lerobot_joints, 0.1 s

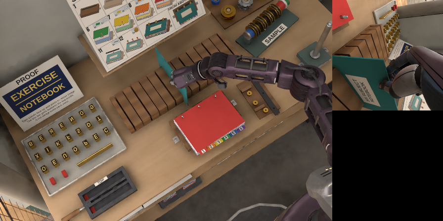R joints 72 33 -78 71 83 -36 -63, 669 -93 148, 61 -9 -79, 14 99 0, 0, tips 13 35 103, 19 44 105, 4 44 104, -8 34 51, -18 33 46. Torso joints 688. Base. Camera 140 264 1413, 34 -18 -92, -64 -76 -9
{"j1.pos": 71.9, "j2.pos": 33.0, "j3.pos": -78.1, "j4.pos": 70.9, "j5.pos": 82.9, "j6.pos": -36.4, "j7.pos": -62.7, "grip.pos": 0, "thumb_x.pos": 12.6, "thumb_y.pos": 35.1, "thumb_z.pos": 103.3, "index_x.pos": 19.3, "index_y.pos": 43.9, "index_z.pos": 105.0, "middle_x.pos": 4.5, "middle_y.pos": 44.0, "middle_z.pos": 103.9, "ring_x.pos": -8.3, "ring_y.pos": 34.0, "ring_z.pos": 51.1, "little_x.pos": -18.0, "little_y.pos": 33.4, "little_z.pos": 46.2, "t1.pos": 688.4, "forward.pos": 0.0, "left.pos": 0.0, "turn_left.pos": 0.0}

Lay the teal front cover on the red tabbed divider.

{"j1.pos": 71.9, "j2.pos": 33.1, "j3.pos": -78.1, "j4.pos": 70.9, "j5.pos": 83.1, "j6.pos": -36.4, "j7.pos": -62.8, "grip.pos": 0, "thumb_x.pos": 17.7, "thumb_y.pos": 67.1, "thumb_z.pos": 82.8, "index_x.pos": 15.0, "index_y.pos": 24.9, "index_z.pos": 94.9, "middle_x.pos": 4.1, "middle_y.pos": 28.6, "middle_z.pos": 93.9, "ring_x.pos": -8.3, "ring_y.pos": 34.0, "ring_z.pos": 48.9, "little_x.pos": -18.0, "little_y.pos": 34.4, "little_z.pos": 43.9, "t1.pos": 688.4, "forward.pos": 0.1, "left.pos": 0.2, "turn_left.pos": 0.0}
